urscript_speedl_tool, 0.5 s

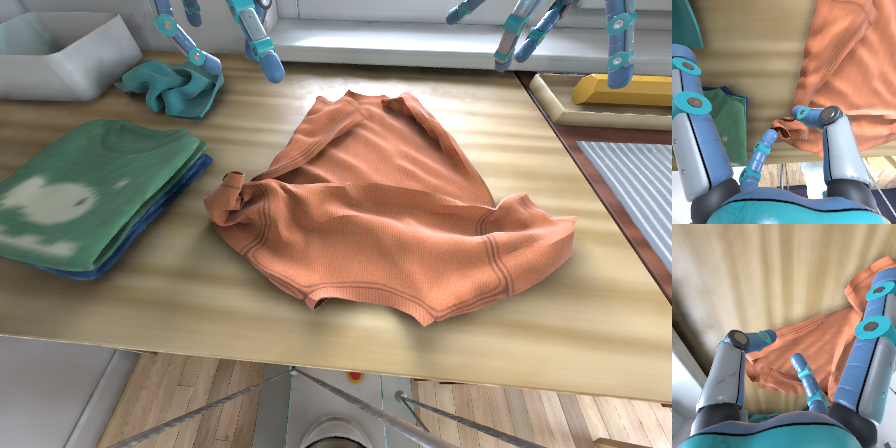R 205 120 313, -6 100 0, -79 -5 -61, 28, tips 0 -20 123, 96 0 108, 0 21 123, -94 0 110. L -107 107 282, 5 100 -2, 79 -3 61, 28, tips 0 20 123, 96 0 108, 0 -21 123, -96 0 109. Base. Head 0 56. Camera 240, 0 83 56, 100 0 0

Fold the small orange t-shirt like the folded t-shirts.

speedl(in_tool([-0.094, -0.023, 0.006, 0.01, 0.00, -0.58]), a=5) # right
rq_move(201) # right
set_thumb([0.000, 0.000, 0.000]) # right
set_index([0.000, 0.000, 0.000]) # right
set_middle([0.000, 0.000, 0.000]) # right
set_ring([0.000, 0.000, 0.000]) # right
speedl(in_tool([0.027, 0.047, -0.002, 0.01, 0.01, -0.19]), a=5) # left
rq_move(202) # left
set_thumb([0.000, -0.002, 0.000]) # left
set_index([0.000, 0.000, 0.000]) # left
set_middle([0.000, 0.004, 0.000]) # left
set_ring([0.000, 0.000, 0.000]) # left
set_base([0.000, 0.000, 0.000])
set_head([0.00, 0.00])
